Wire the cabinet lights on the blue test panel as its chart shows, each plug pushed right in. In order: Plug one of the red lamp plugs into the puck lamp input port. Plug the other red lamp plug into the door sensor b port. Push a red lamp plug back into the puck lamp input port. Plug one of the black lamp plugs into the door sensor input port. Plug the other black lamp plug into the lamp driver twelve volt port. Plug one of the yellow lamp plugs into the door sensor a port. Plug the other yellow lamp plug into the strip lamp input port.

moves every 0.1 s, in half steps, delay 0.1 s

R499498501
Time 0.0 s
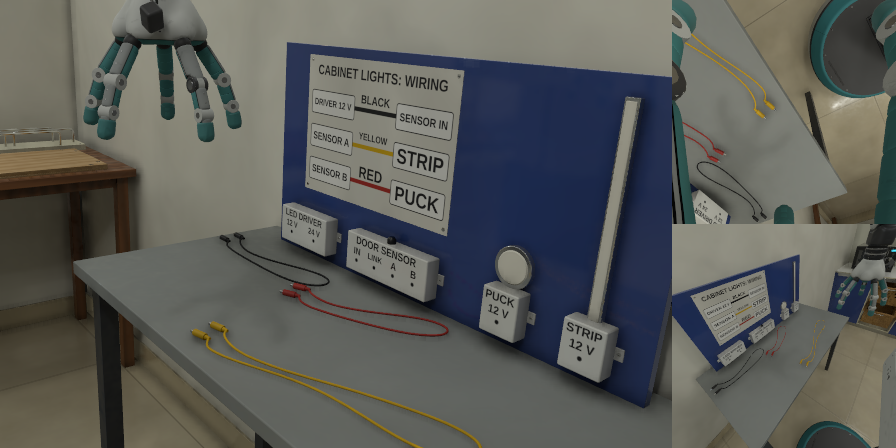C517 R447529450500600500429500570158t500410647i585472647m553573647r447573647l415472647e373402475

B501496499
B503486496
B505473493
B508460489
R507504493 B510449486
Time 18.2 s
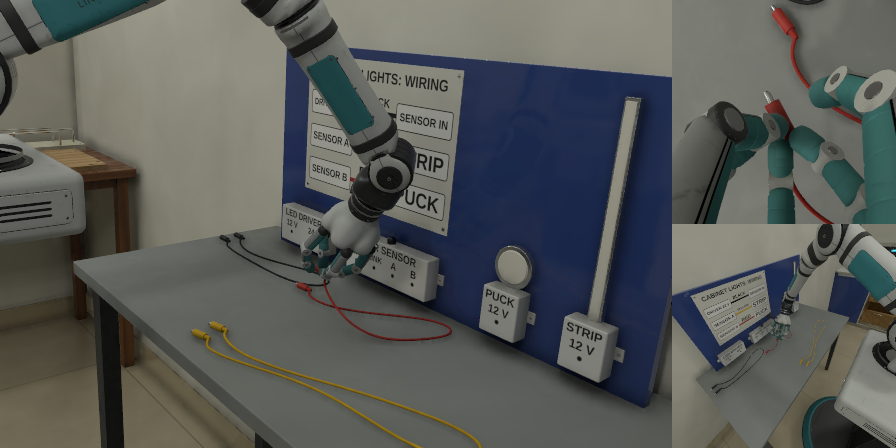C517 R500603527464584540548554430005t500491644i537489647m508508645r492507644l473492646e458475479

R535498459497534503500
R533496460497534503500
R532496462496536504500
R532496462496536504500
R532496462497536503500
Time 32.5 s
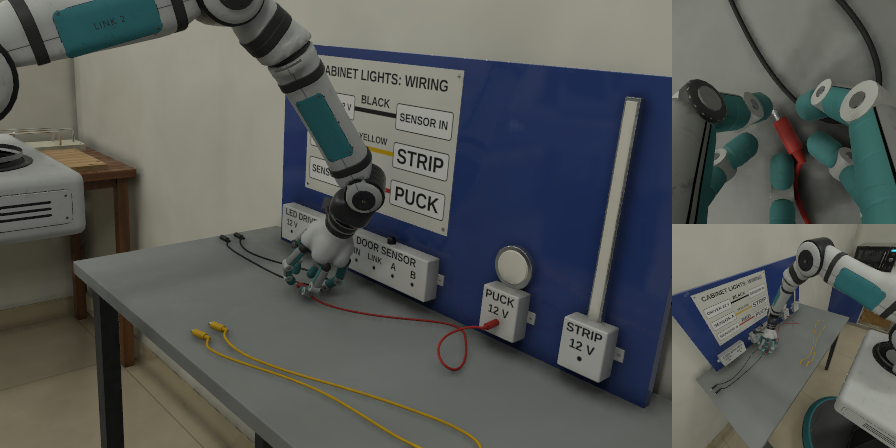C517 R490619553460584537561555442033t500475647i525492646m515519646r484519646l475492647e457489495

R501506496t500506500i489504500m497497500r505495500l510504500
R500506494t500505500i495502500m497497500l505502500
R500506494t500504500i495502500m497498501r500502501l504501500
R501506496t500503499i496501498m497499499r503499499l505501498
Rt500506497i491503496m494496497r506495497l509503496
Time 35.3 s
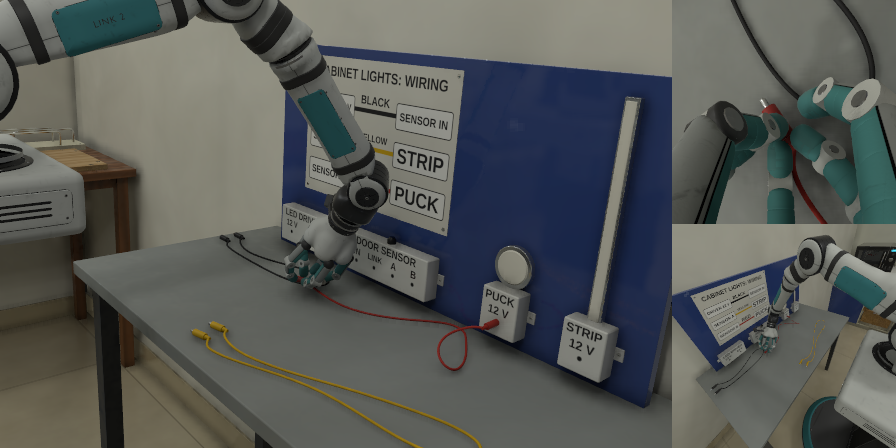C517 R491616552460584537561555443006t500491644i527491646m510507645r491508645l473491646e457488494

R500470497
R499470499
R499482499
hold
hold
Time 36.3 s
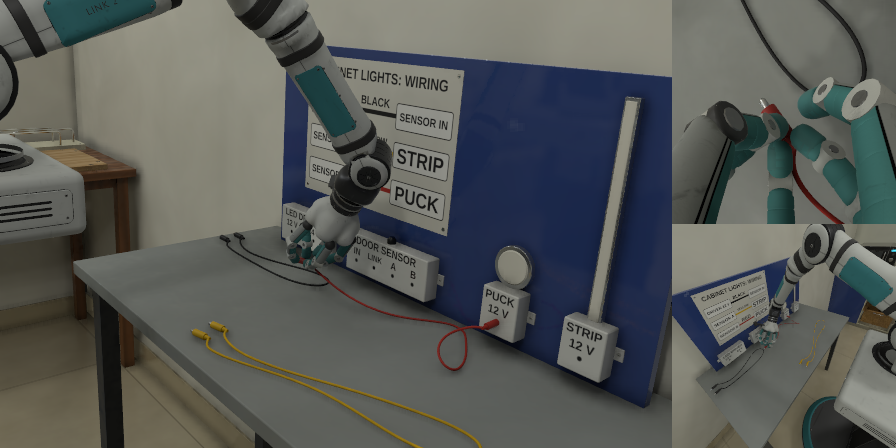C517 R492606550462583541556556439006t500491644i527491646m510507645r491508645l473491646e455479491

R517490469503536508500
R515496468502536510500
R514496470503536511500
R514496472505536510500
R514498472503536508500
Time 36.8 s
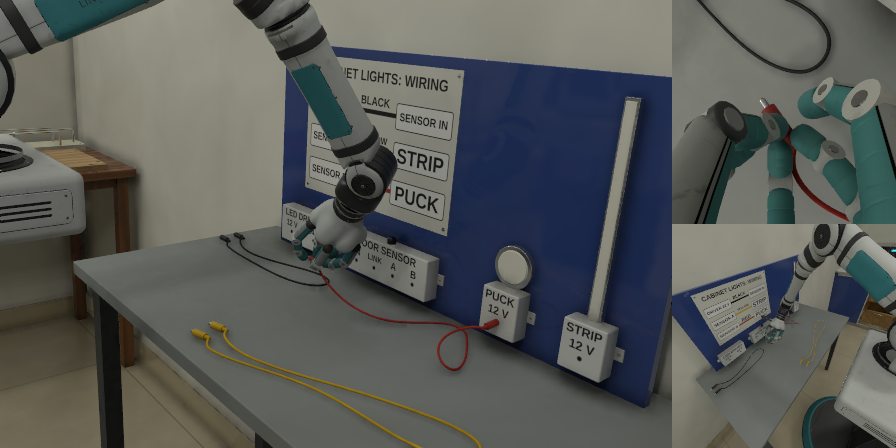C517 R497604542471578555528562427006t500491644i527491646m510507645r491508645l473491646e456475483

R514500472502536510500
R514498472502536510500
R514498475502536510500
R514498475502536510500
R514500475502538510500
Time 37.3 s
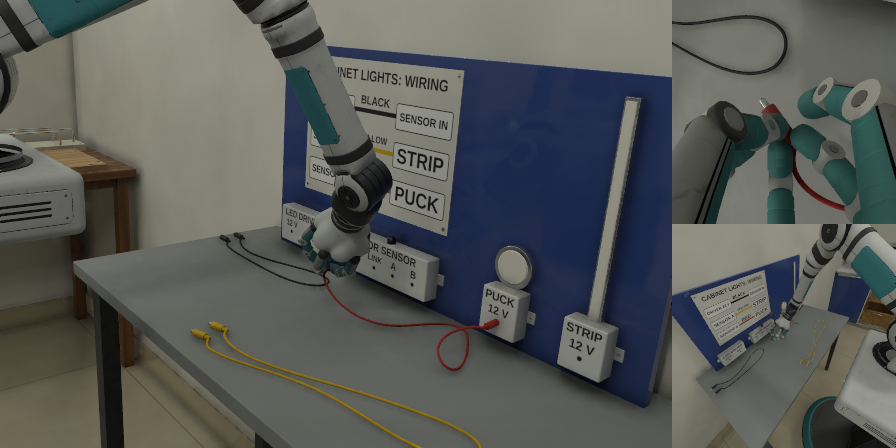C517 R501604536484575564496565424006t500491644i527491646m510507645r491508645l473491646e457472477

R516498474502538510500
R514498475502536510500
R514498475502536510500
R517498475500536508500
R516498477500536508500
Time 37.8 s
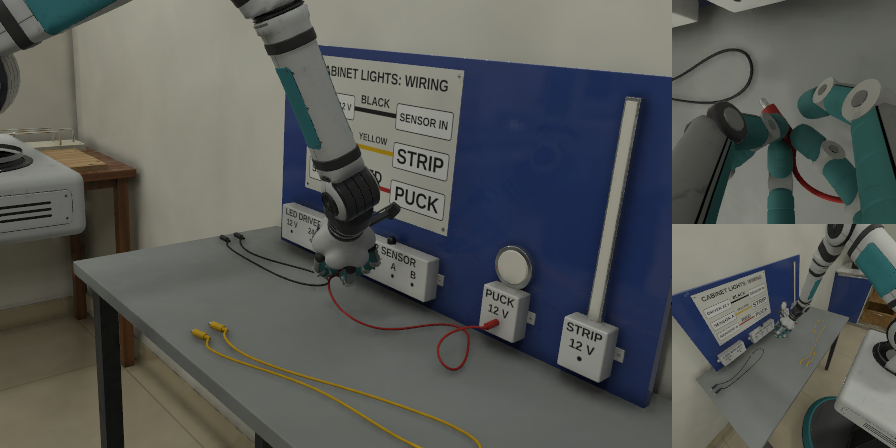C517 R506604529500573568464564432006t500491644i527491646m510507645r491508645l473491646e457470473

R516498477502536510500
R519498476502536510500
R521498476500536508500
R524500479502536510500
R527502482503538508500
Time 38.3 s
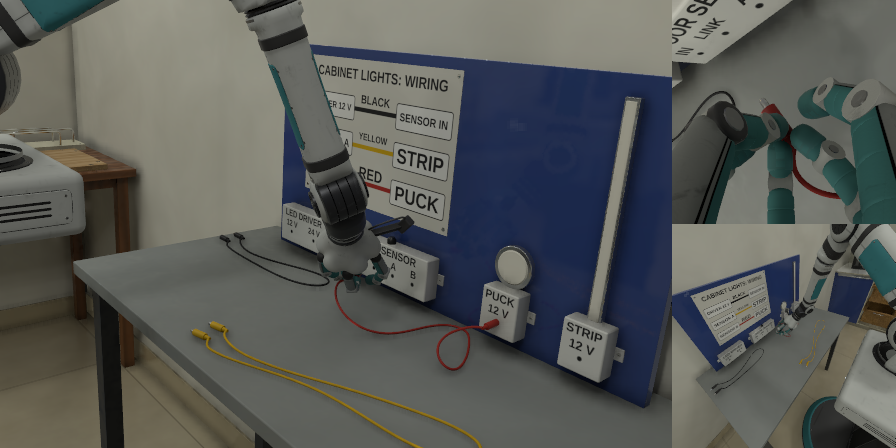C517 R512603523517573566438560450006t500491644i527491646m510507645r491508645l473491646e456468470

R532506489503538508500
R538508497502536507500
R543512509503536508500
R545514516505534507500
R542516522503522503500
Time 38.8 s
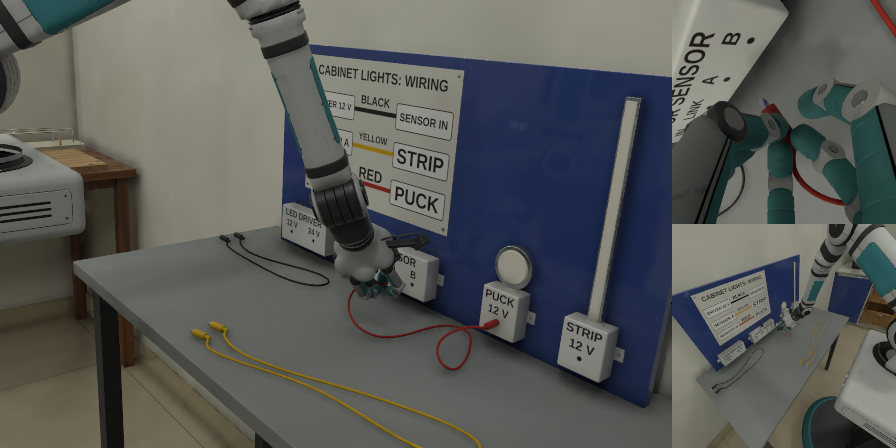C517 R523606522532573560420555476006t500491644i527491646m510507645r491508645l473491646e457470471

R534514522
R518506513500502500500
R506498503
hold
hold
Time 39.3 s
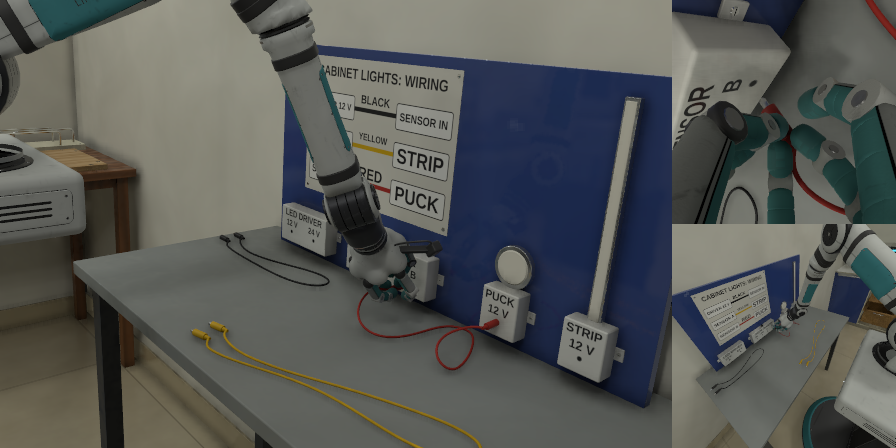C517 R530609526536573558418554482006t500491644i527491646m510507645r491508645l473491646e459474475

hold
R499500499
hold
R497500500
hold
hold
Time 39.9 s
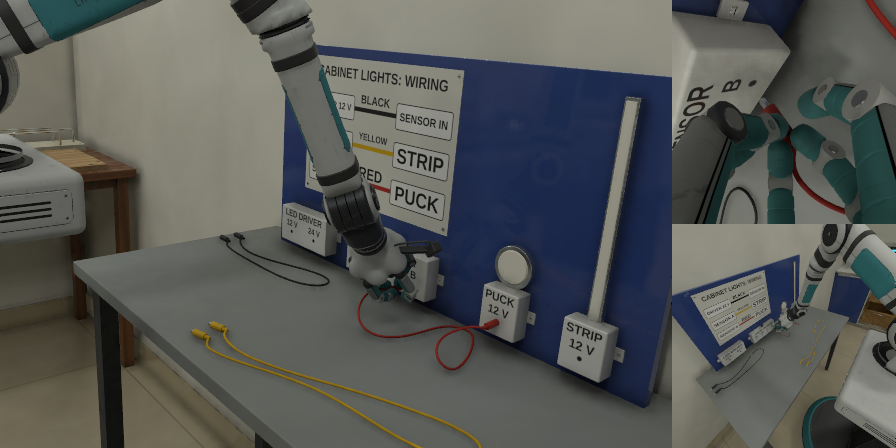C517 R529609526536573558418554482006t500491644i527491646m510507645r491508645l473491646e459475475

hold
R501498501500496503500
R506500503497492506500
R509500505496492507500
R509498505496492507500
R509498505
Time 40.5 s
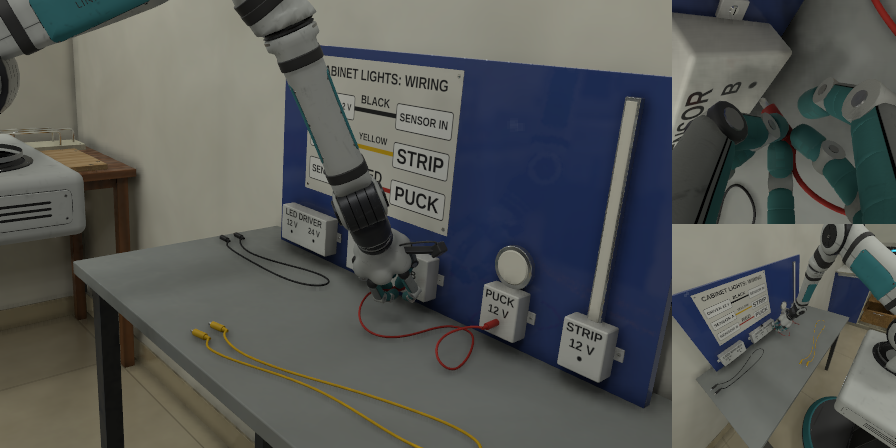C517 R530610527530575559417551478006t500491644i527491646m510507645r491508645l473491646e460476475

R507498504
R506498505
R504498504
R504498504
R506496503
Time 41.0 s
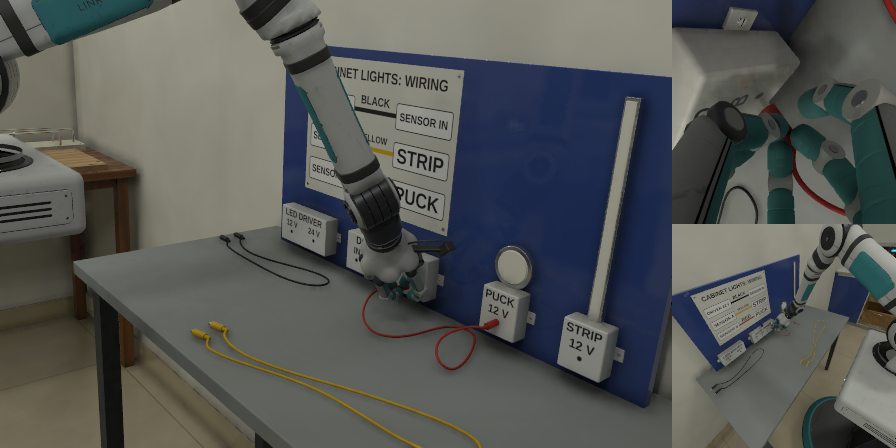C517 R533610529528576558416549476006t500491644i527491646m510507645r491508645l473491646e461477475

R506496503
R504496504
hold
hold
hold
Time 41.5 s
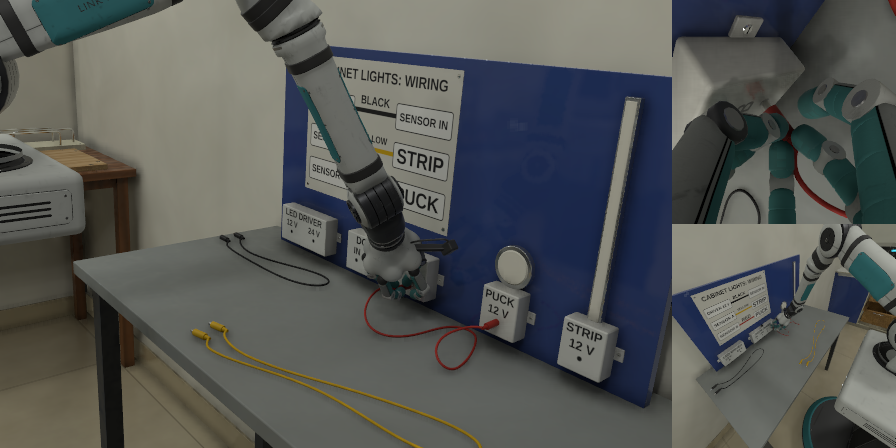C517 R534609529528576558416549476007t500491644i527491646m510508646r491509645l473491646e461478475

R501496501503502497500
R501496501504504493500
R501496501507504490500
R502496504507504490500
R503496503508506488500
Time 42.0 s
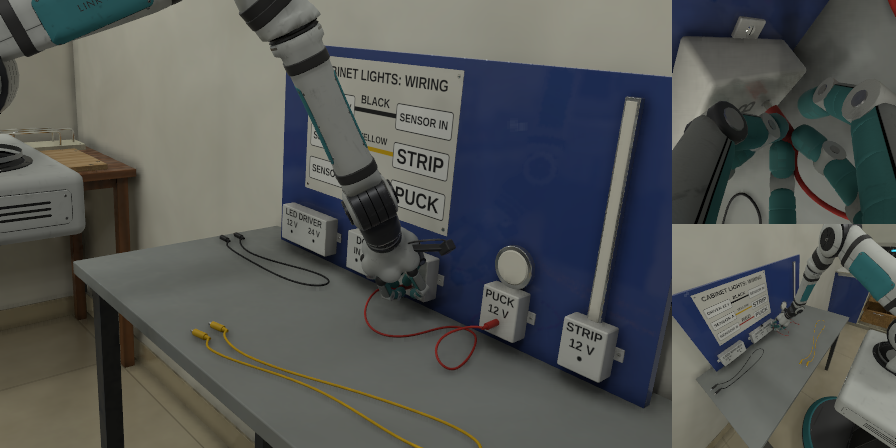C517 R534609529532574560418553478007t500491644i527491646m510509646r491509645l473491646e461478475

R503496503508506488500
R503496503506506487500
R503496503506506487500
R504494501507506490500r504495497
R504494501505504491500
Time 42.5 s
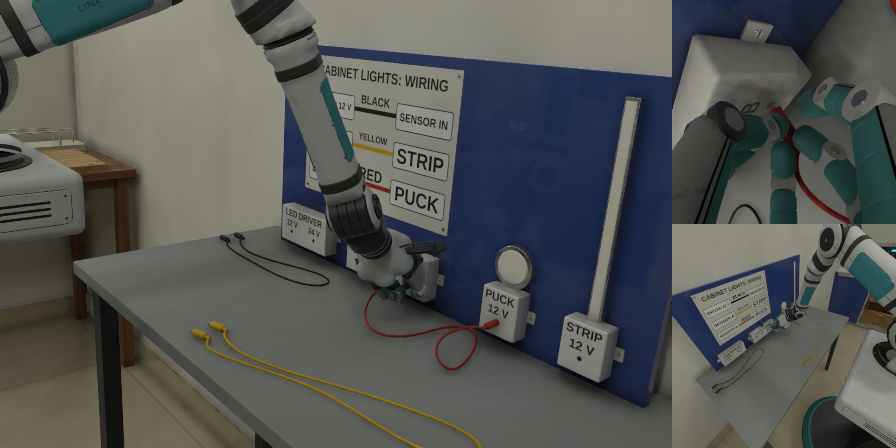C517 R534609530542567562423562486008t500491644i527491646m510510646r492511646l473491646e461478476

R506494503
R506494505503502497500
R510494507
R512494508
R513494509
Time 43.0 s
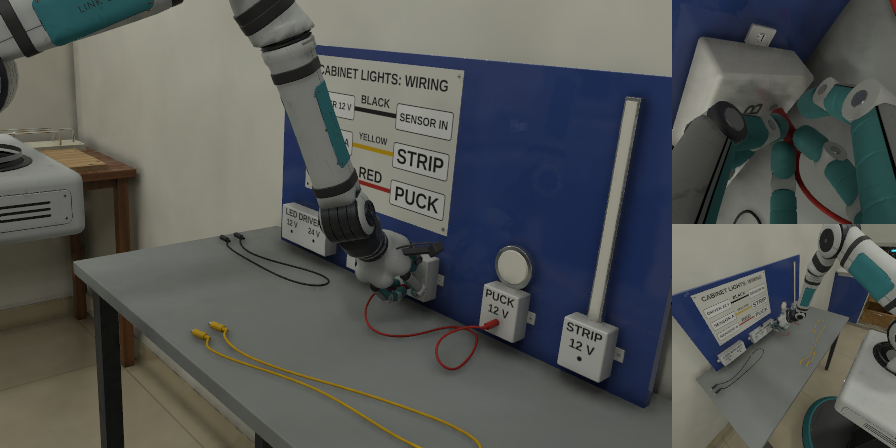C517 R534609530545564562424564489009t500491644i527491646m510510646r491511646l473491646e461479476

R515492511
R513494512
R511494512m493493496r505497497
R503498506m495498498r503498498
Rl498496502
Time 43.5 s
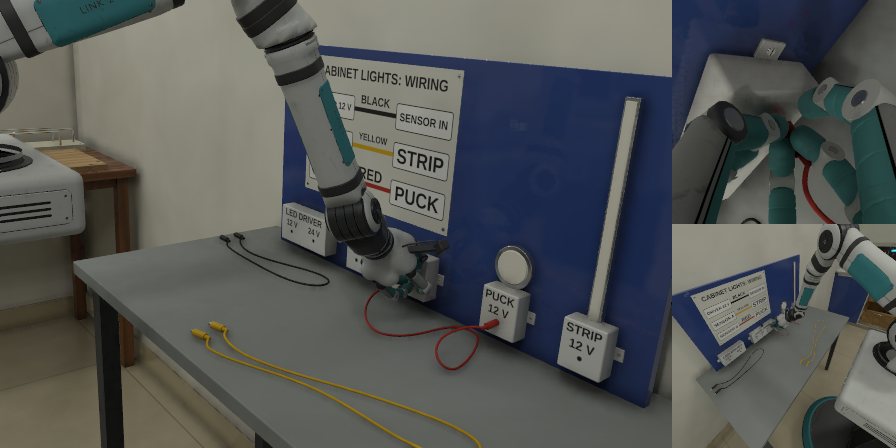C517 R537608531545564562424564489003t500491644i527491646m508507645r494506643l474494645e461479477

Rl496493504
Rl495490504
Rl493487504
Rl491484504
R499498499500500500500l489482504
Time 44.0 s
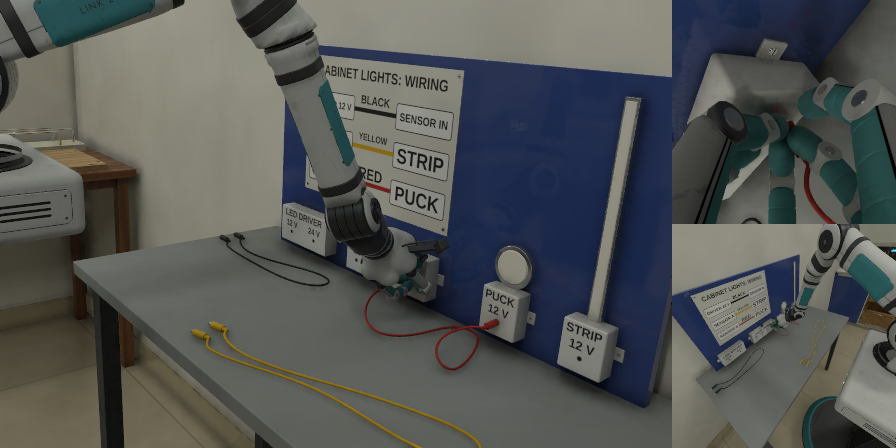C517 R537608531545564563425565489002t500491644i527491646m507506644r494506643l475494646e461479477

Rl487482504
hold
Rl488486502
Rl488488502
Rt500494502i495502500m502507502r498507503l495495502
R500494503t500487503i494502500m506512503r493512504l509506500
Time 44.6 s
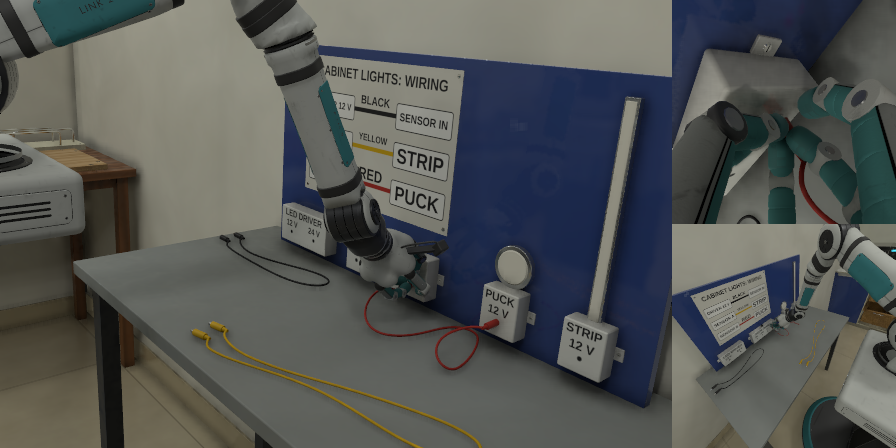C517 R536608530545564562424564488002t500491644i527491646m507506644r494506643l472489646e461479476

R497494500t500488502m507512502r493512503
R495494493500494500500m506511502r494511503l509504500
R498490490500486500500t500494501i499500500m504508501r497505501l503501499
R499486489500482503500m501503501r499501500l499499500
R499486489500482503500t500496501m499499500
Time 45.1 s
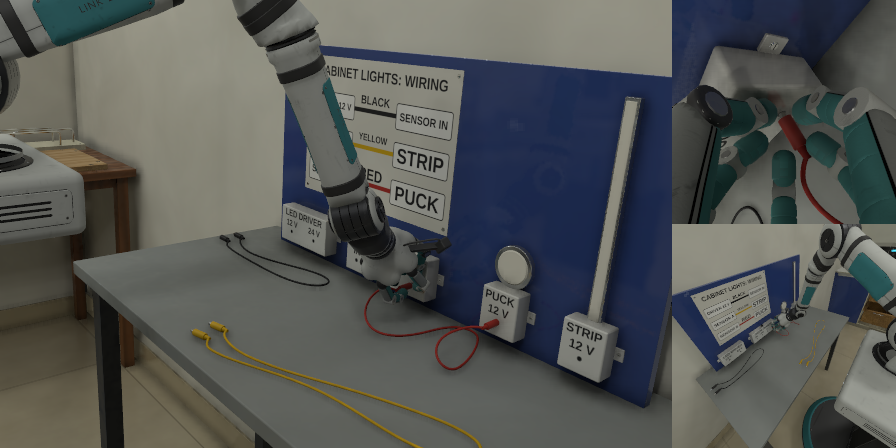C517 R536607530541564565425564483031t500478646i522493647m515521647r486519647l481494646e461478475

R500490492499486501500l498499500
Rt500499500r501500500
Rt500502500
Rm500499500
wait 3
R499496499
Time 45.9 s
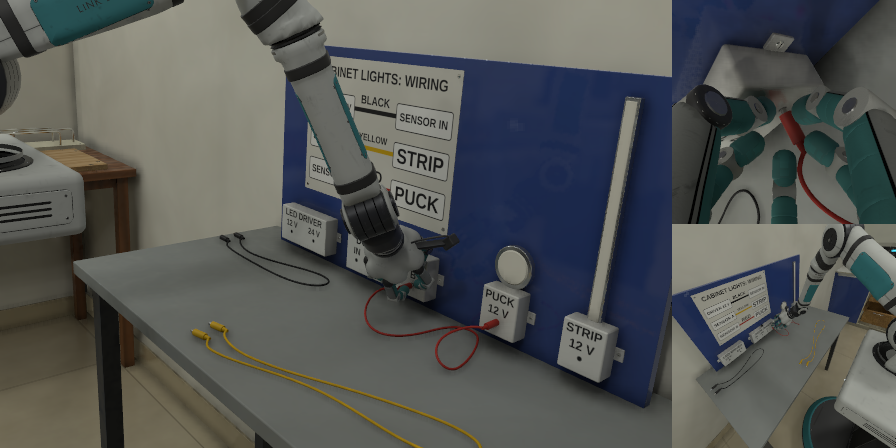C517 R536606528534565568426563477029t500477647i522493647m514518647r487519646l479493646e462478472

hold
hold
hold
R497504506t500498500i502500500m501501500r499501500l498499500
R496512513
R496516513
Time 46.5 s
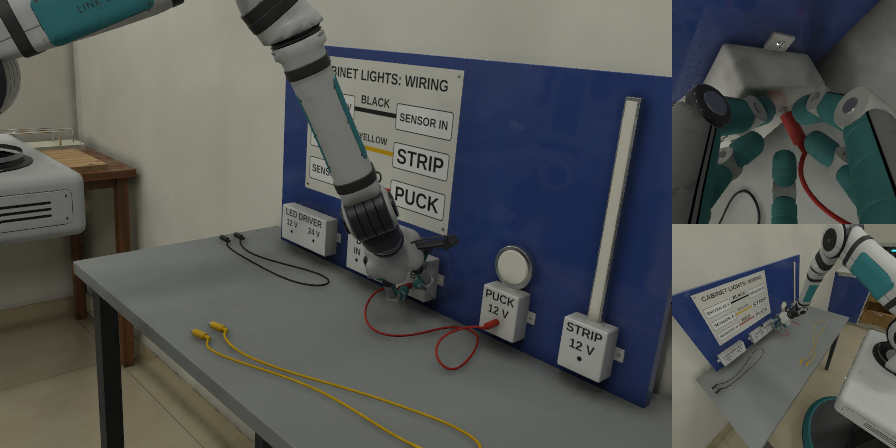C517 R536606529534565568426563477030t500477647i522493647m514519647r487519646l478493646e462478472

R499514510m500501500
R499508507
Rt500495502
hold
Rt500494502
Rt500497502i498500500m499499500r501499500l501501500
R499500501t500502502i495501500m497496500r503496500l505502500
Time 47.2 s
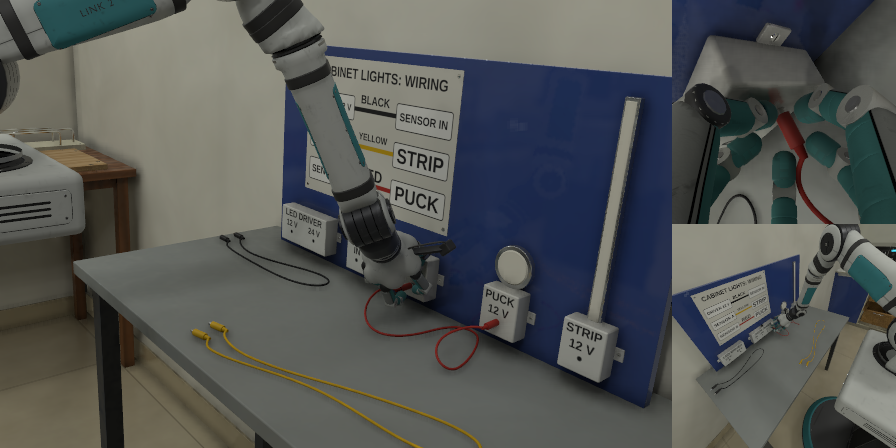C517 R535609531535565568426563477030t500479645i523493647m514520647r486520646l477492647e463481474

R497502500t500506502i492502500m495493500r505493500l508503500
R494502500t500503501i495502500m497496500l510503500
R493502499t500505500i495502500m501501500r503495500l505502500
Rt500501499i498501499m497498498r502498499l501500499
R494502497t500507497i491503495m492490495r507492495l508502495
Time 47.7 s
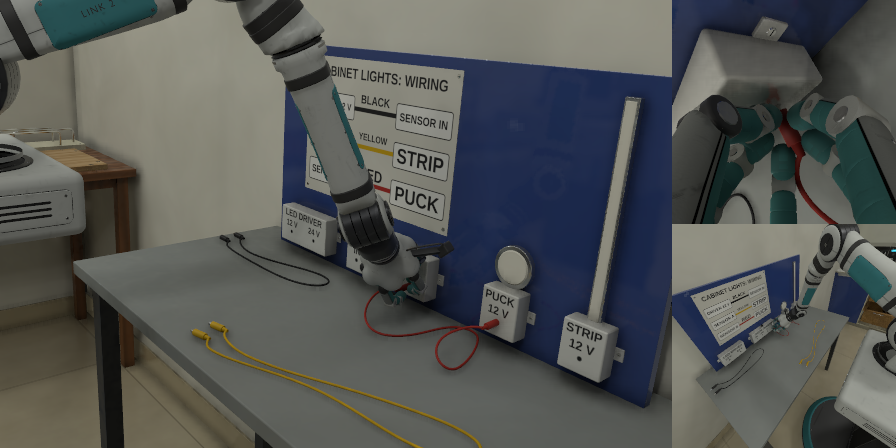C517 R534610531535565568426563477019t500485647i516495647m513516647r490513647l486496647e463481474

R494502497t500513492i482506488m486482488r512484488l518505488
Rt500519488i475508482m481476481r517478481l525508482
R497498500t500515491i480506486m483480483r515482484l519506486
Rt500509495i486504491m487486489r512488489l512503492
Rt500505497i492502495m491491493r509493493l507501496
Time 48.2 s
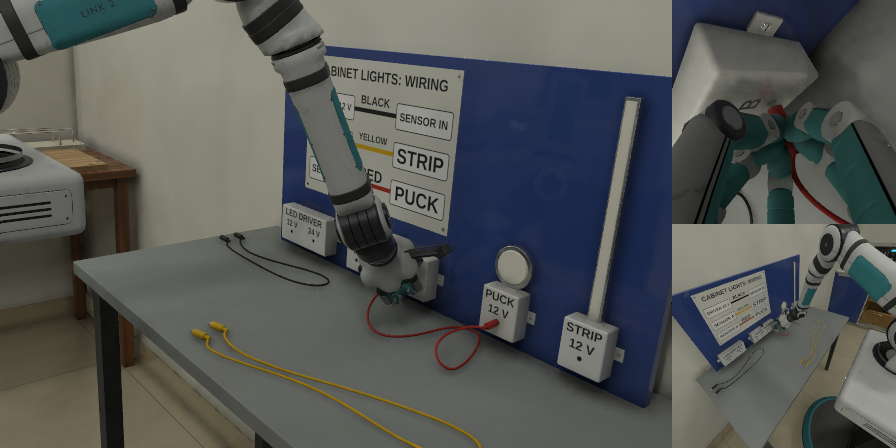C517 R534610530535565568426563477007t500491644i509498643m510510645r490508645l492498642e463481474

Rt500501500i497500499m495496497r506497497l502500500
Rt500501500i499500500m495497497r505498498l501500500
Rt500501500
Rt500502499i508497503l491497503
Ri507496500l492497500
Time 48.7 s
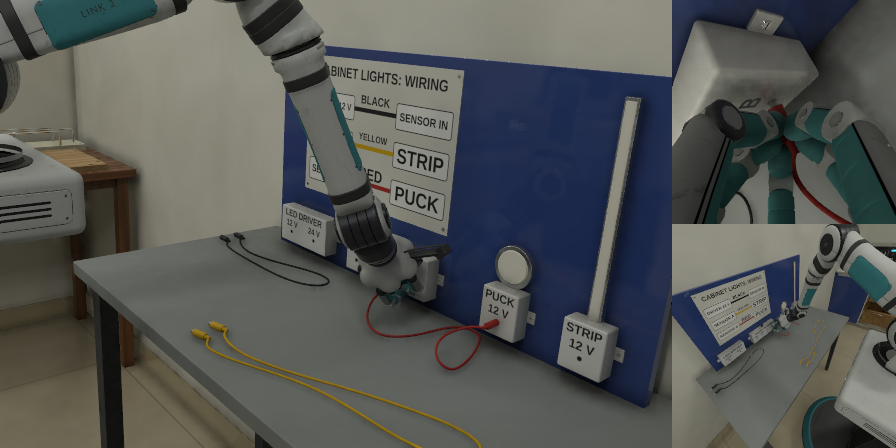C517 R534610530535565568426563477011t500489645i510497644m510511646r490510646l491497644e463481474

Ri507496500l492497500
Ri509497501l491497501
Ri511497503l489497503
hold
hold
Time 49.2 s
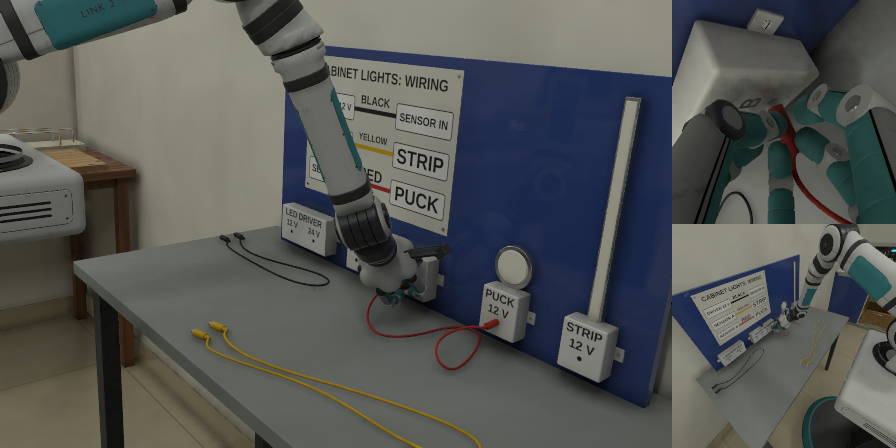C517 R534610531535565568426563477010t500489645i524492646m510511646r490509646l476492646e463481474

Rl498499500
Ri501500500
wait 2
R504496498
R507494498
R510494501
R510494504
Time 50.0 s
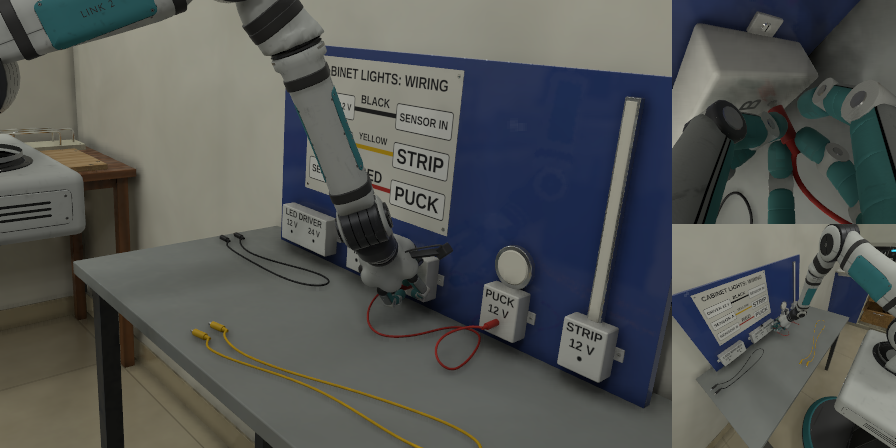C517 R534610530534565568426563477010t500490644i527491647m510511646r490509645l473491646e463481474

hold
hold
R507494507m494494496
R508492510
R509492511
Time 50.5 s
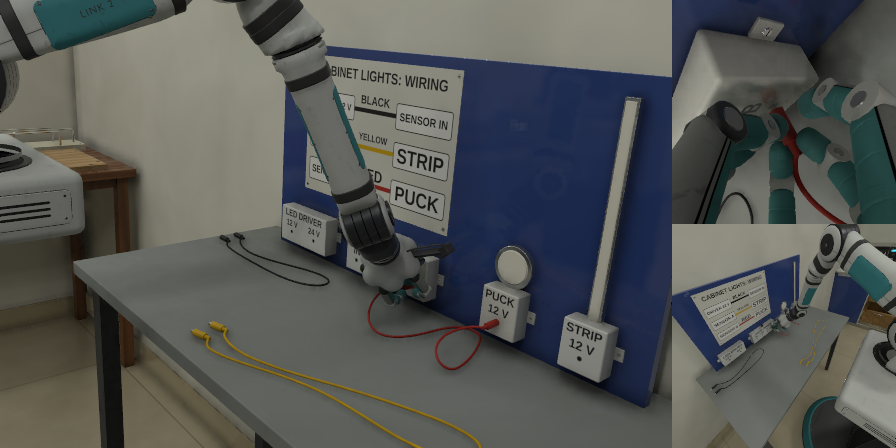C517 R535610530534565568426563477010t500491644i527491647m511512646r490510646l473491646e463481474

R510492509
R513492509
R515492511
R510496509
R509494505i500499500
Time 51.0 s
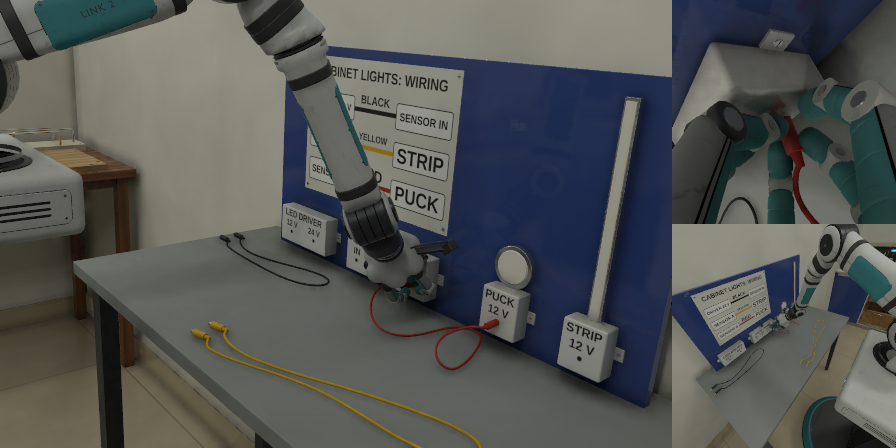C517 R536609532534565568426563477011t500491644i527492647m512513646r490509646l473492646e463482475

R510492507i501497500l499498501
R513492509i501495501l498496502
Ri501492501l498494502
Ri502489502l497490503
Ri502486503l496487503
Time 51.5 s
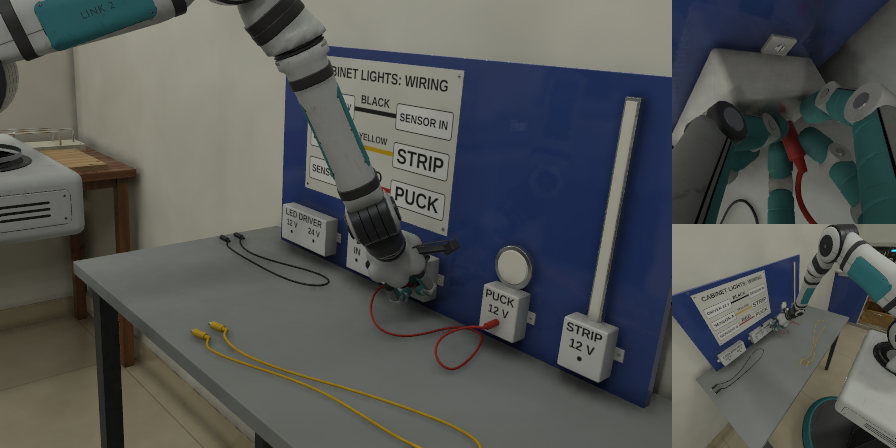C517 R537609532534566568426563477011t500491644i527494646m512513647r490510646l474494646e463482475

hold
hold
R506496505i501497501l499496501
R502500504i502495501l498495501
R500500503i503494501l498493501
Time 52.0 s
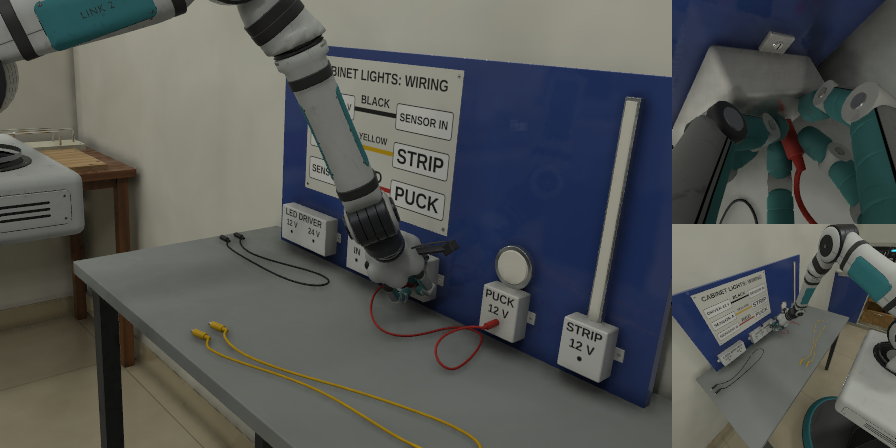C517 R537609532534565568426563477010t500491644i526493646m512512646r489509646l474493646e463482475

R502500504i504492501l497492501
R506498505i504491502r506499498l496491502
R509496508i505491502m493496496
R513496509
R515494511
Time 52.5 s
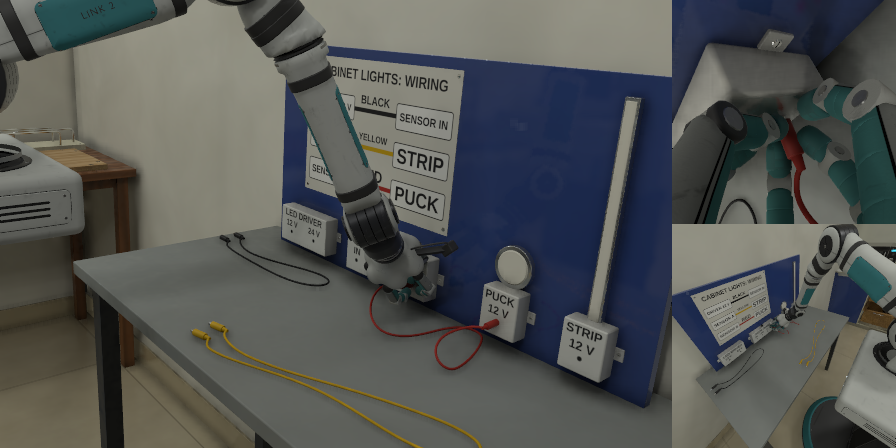C517 R536610532534565568426563477010t500491644i527492646m512511646r490508645l474492646e463482475

Ri501499502l499499502
Ri502498503l498498502
Ri501496503l497496503
Ri503493504l496492504
R509498508i504489504l496489504
R505502507i506485503l495485503
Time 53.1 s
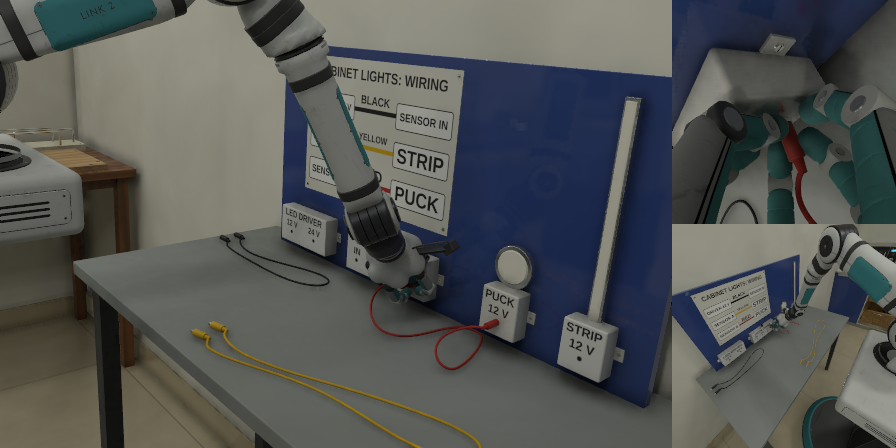C517 R537609532534565568426563477011t500491644i525495646m512513646r489509646l474495646e463482475

R497506506
hold
R505502507i503499499l498500499
R510500509i504502498l496503499
R512500511i505503498l495504498
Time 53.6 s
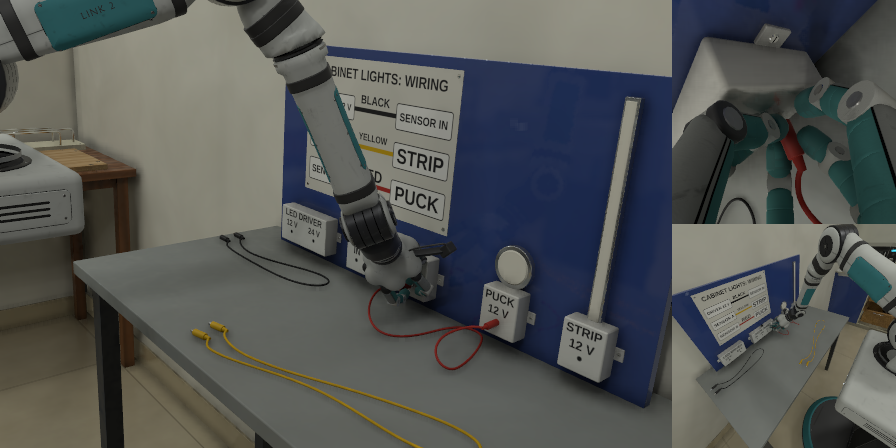C517 R536610532535565568426563477010t500491644i526490647m512511646r489508645l474490647e463482475

R510500509t500499501i506501500l494502500
R509498508t500498501i506498502l495498502
Ri502494503l498493503
hold
Ri495493502l504492502
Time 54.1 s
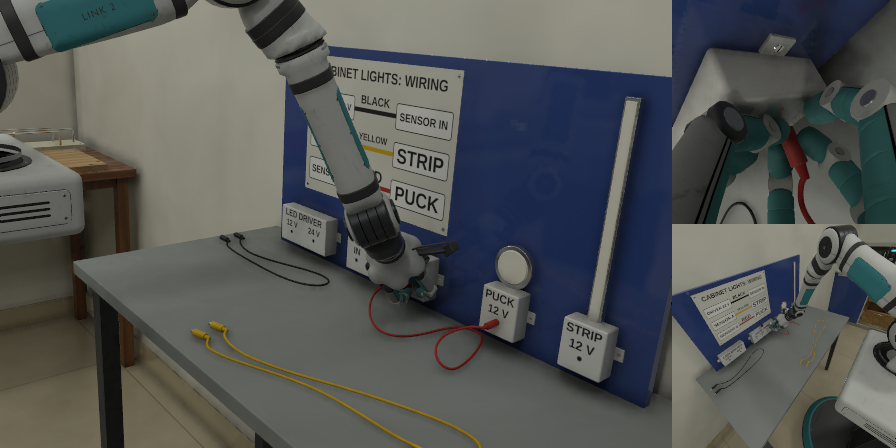C517 R537610533534565568426563477009t500492643i529495644m512512646r490509646l471496645e464483475

Rt500499501i492491502l507489502
Ri490490501l508489501
Ri494488502l505488502
R503500506i501486502l501486502
R499502501t500499501i509483503l495485503
